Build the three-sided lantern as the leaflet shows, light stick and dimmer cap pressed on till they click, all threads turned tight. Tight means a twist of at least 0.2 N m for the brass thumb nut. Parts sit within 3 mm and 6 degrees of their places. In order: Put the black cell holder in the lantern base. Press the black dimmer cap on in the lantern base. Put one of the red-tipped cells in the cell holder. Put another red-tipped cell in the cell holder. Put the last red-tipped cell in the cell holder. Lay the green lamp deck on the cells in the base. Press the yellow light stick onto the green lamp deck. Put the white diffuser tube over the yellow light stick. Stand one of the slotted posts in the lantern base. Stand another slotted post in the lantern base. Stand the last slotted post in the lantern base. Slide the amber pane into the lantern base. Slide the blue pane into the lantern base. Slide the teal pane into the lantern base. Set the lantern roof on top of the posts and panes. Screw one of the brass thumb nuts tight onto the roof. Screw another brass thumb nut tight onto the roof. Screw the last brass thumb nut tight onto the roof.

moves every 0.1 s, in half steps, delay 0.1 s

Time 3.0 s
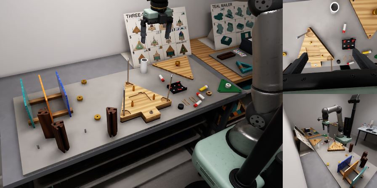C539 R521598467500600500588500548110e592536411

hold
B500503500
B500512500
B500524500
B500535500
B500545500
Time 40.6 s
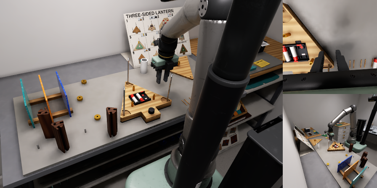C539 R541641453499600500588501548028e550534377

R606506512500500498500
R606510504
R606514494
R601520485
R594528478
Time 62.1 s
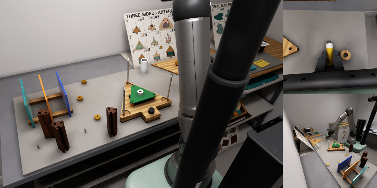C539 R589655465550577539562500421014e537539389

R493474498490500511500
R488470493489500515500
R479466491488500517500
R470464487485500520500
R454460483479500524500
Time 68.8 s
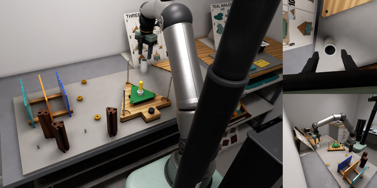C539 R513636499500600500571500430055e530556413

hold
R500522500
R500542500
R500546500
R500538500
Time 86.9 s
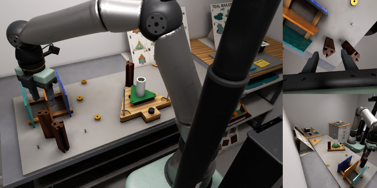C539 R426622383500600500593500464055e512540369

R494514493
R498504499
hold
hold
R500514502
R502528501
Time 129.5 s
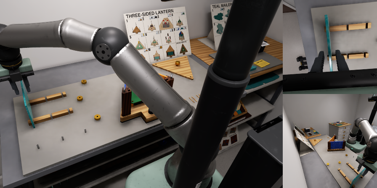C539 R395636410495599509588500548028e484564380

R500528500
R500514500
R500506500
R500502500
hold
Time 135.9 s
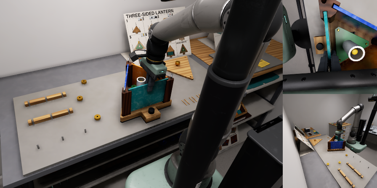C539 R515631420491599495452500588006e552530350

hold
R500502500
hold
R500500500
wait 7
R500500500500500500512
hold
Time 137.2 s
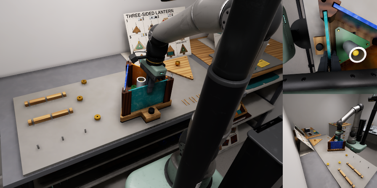C539 R515631420491599495452500588018e552530350

hold
R500488500
R500470500
R507450511500502500500
R513436528500506500500
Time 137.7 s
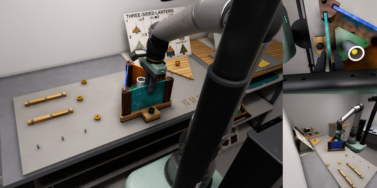C539 R515627420491599495452500588018e554530347

R526446555501510498500
R539472581501512498500
R545494596500512498500
R548504599501514498526
R547508597501514498500
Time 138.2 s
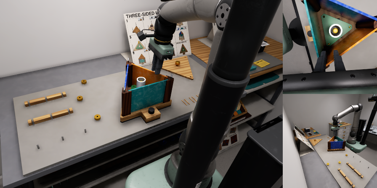C539 R526617442492600497463500593039e549530360

R547510597501514498500
R546514600501514498500
R547516597501514498500
R547516597503514495500
R547518597503514495500
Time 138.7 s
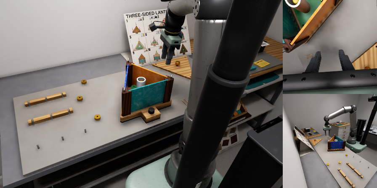C539 R538621467494600498474501597044e544536384

R545520596501514498500
R545524596501514498500
R544526594501514498500
R544530594501514498500
R546536594501514498500
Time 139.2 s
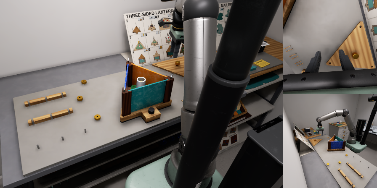C539 R550627493497600499487501599044e545550409

R543544590503514497500
R537554581501512498500
R532564570501512498500
R523562550501512498500
R512550524501508498500
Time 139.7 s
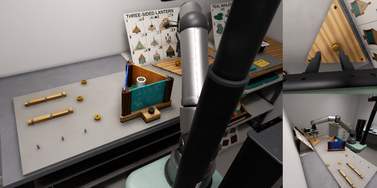C539 R562643516499600499500501600044e549569428

R504532509502504500500
hold
R498502500
hold
hold
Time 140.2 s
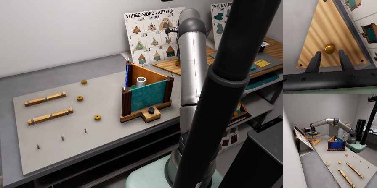C539 R562647517500600500502500600044e549571429

R500512498
R500530498
R500540500
R500540500
R500528500
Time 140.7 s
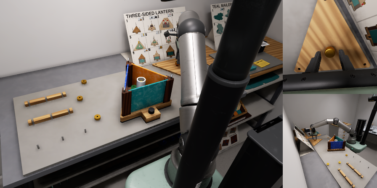C539 R562653517500600500502500600044e549573431

R500516500
hold
hold
R500500500500500500474
hold
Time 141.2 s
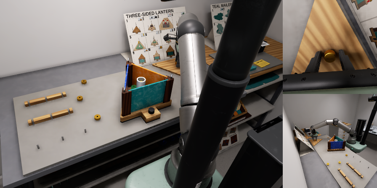C539 R562656517500600500502500600044e549573431

hold
hold
hold
hold
R499478496500496500500
R496454491500490500500
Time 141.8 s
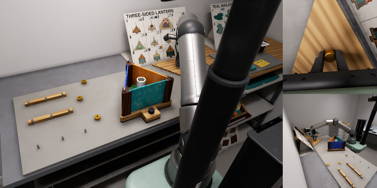C539 R562655517500600500501500600027e549573430

R486432477500484500500
R474420461500478500500e482442455
R464418445500476500500
R457424435500474500500
R455432429500474500500
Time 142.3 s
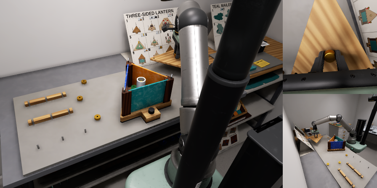C539 R553633503500600501478499598027e545557417

R452438425500474498500
R450444424498474499500
R449446422498474500500
R449448420500474500500
R449450420500474500500
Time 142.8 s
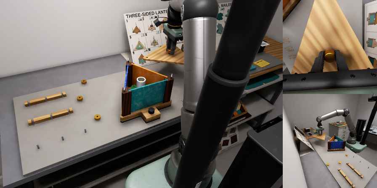C539 R539618481500600501454499589027e543541395

R447452421498474500500
R446454419498474500500
R446456417500474500500
R446458417500474500500
R444462415498474500500
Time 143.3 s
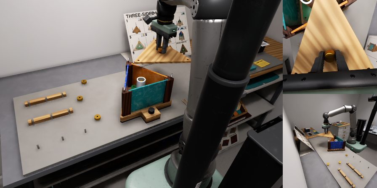C539 R526608461500600501436499576027e545533373

R444468415498474500500
R444474415500474500500
R445486415500474500500
R452512423498476500500
R462536439498478500500
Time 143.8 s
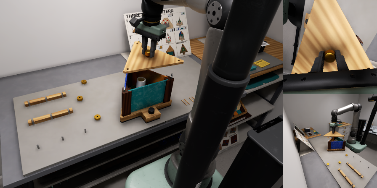C539 R510605436500600500418500557027e548530357

R477544467500484500500
R491538488500492500500
R498522499
hold
hold
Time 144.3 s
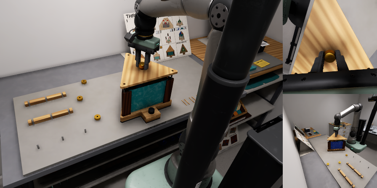C539 R508612433500600500414500552027e549530356

R500498502
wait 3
R500502500
R500504500
R498508500
R500508500
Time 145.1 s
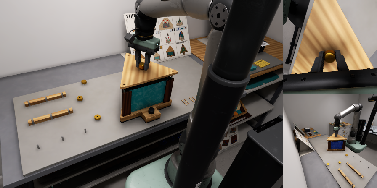C539 R508613434500600500415500552027e548530356

R500508500
R500508500
R500510500
R500508500
R500508500
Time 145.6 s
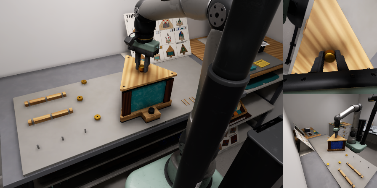C539 R508616434500600500415500552027e548530357

R500508500
R500508500
R500510500
R500510500
R500506500
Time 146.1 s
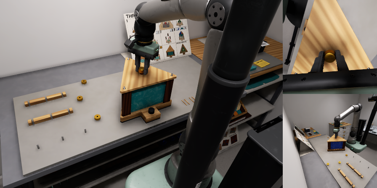C539 R508619434500600500415500552027e548530358

hold
hold
R500502500500500500513
hold
hold
hold
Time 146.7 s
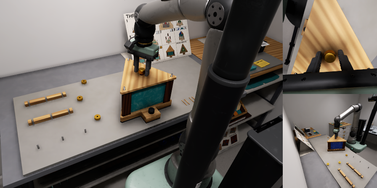C539 R508619434500600500414500552040e547530358

R500490500
R500470500
R490454492500498500500
R468444479500496500500
R444454467500494500500
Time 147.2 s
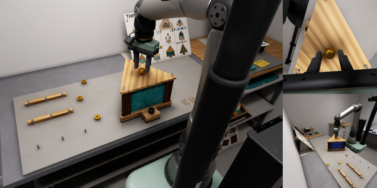C539 R506612432500600500414500551040e549530355

R426480453500494500500
R414504445498492500500
R412516446498492500500
R415530449500492500500
R419544450500494500500
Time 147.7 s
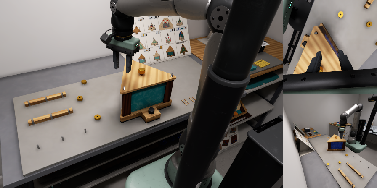C539 R482611418500600500410500544040e545530356

R429560454500494502500
R439576464500492502500
R453588471500494500500
R464596478500496500500
R476596485
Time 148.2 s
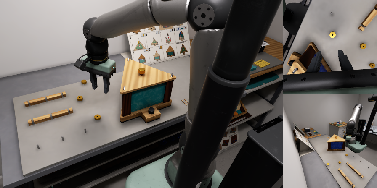C539 R467633408501600500408501539040e535532366

R487596491
R493582496
R495560497
R500534498
R502514500
